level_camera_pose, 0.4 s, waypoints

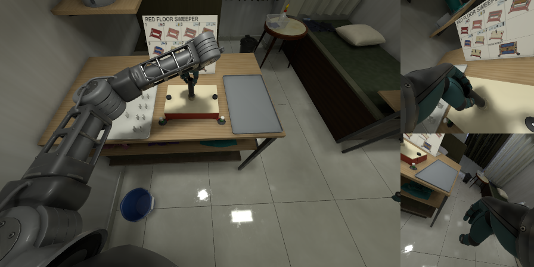R 498 367 -10, 0 100 0, 20 0 98, 36, tips 15 21 124, 24 72 126, 6 72 125, -10 41 66. L -46 434 515, 0 100 2, 72 2 -69, 20, tips 16 -28 124, 24 -63 126, 6 -63 126, -10 -44 55. Base. Head 29 61. Camera 1443, 0 88 48, 100 0 0
R625592248500600500520500598036t500500500i500500500m500500500r500500500 L488608379500600502572502431020t500500500i500500500m500500500r500500500 B500500500 E500500

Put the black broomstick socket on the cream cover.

R625592247500600500520500598037t500499500m500501500 L488608379500600502565502424006t501487497i498509497m500506497r500501500
